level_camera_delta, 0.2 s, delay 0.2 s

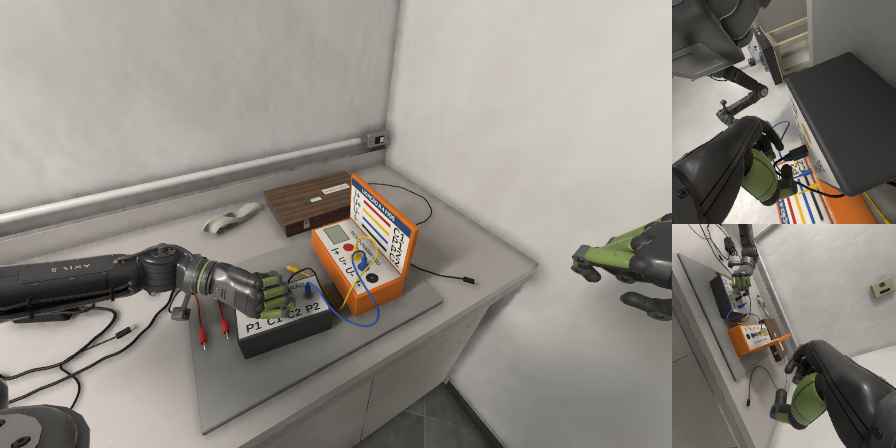R 307 248 193, 4 87 49, -79 -27 55, 14, tips 17 27 106, 17 68 108, 6 44 74, -10 40 66, -21 39 60. L -89 419 325, 77 34 55, -59 2 81, 12, tips 17 -27 107, 17 -66 108, 6 -44 74, -10 -40 66, -22 -40 59. Base. Camera 1439, 0 63 78, 100 0 0

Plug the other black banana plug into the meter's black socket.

R499500499500500500501t500500500i500500500m500500499r500500499l500500500 L429470519500509539499t500499500i500501500m500500500r500500500l501500501 B500500500
